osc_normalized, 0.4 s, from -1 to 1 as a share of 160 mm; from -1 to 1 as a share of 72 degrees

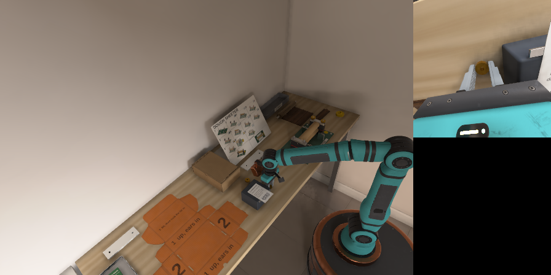R 581 61 17, 0 0 -100, 33 94 0, 29. Base. Camera 349 1047 1269, 39 -66 -64, -90 -41 -13

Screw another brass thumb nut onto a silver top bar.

[-0.125, -0.332, 0.230, 0.005, 0.000, 0.274, 0.59, 0.000, 0.000, 0.000]
